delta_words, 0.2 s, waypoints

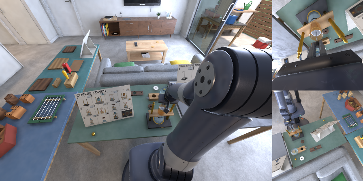R 194 579 396, 2 95 32, -100 0 7, 13. Base. Camera 845, 0 75 66, 100 0 0

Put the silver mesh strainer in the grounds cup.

R down 24 near 1 close 13
